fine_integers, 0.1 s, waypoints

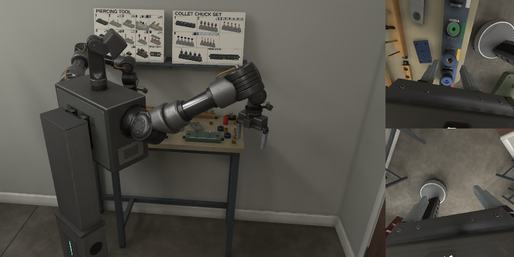R 453 -443 317, 0 0 -100, 0 -100 0, 110. L 495 401 157, 1 0 -100, -85 -52 -1, 52. Base. Camera -646 -1126 1032, 65 60 -46, 68 -73 1
45294,-44264,31660,31414,-10,-8,11000,49535,40136,15721,-27388,15314,-101,5223,0,0,0

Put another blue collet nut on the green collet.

45269,-44182,31686,31415,-10,0,11000,49501,40126,16510,-29056,11953,10,5223,1,2,0
